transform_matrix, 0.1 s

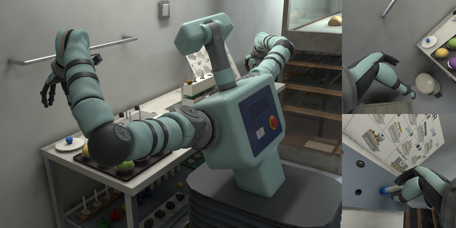R 400 -797 105, -6 -16 -99, 93 -38 0, 28, tips 13 19 104, 20 59 105, 5 60 105. L 419 420 273, 0 0 -100, -100 -9 0, 81, tips 13 10 103, 18 -89 104, 3 -90 105. Base. Camera -380 952 592, 57 -74 -37, -80 -60 -4
right matrix: 0.373 0.926 -0.063 0.400 0.912 -0.379 -0.159 -0.797 -0.171 0.002 -0.985 0.105; gripper: 0.028; thumb: 0.013 0.019 0.104; index: 0.020 0.059 0.105; middle: 0.005 0.060 0.105
left matrix: 0.087 -0.996 -0.003 0.419 -0.996 -0.087 0.005 0.420 -0.005 0.003 -1.000 0.273; gripper: 0.081; thumb: 0.013 0.010 0.103; index: 0.018 -0.089 0.104; middle: 0.003 -0.090 0.105
base: 0.000 0.000 0.000

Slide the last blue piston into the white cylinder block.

right matrix: 0.373 0.926 -0.062 0.400 0.912 -0.378 -0.158 -0.797 -0.170 0.002 -0.985 0.101
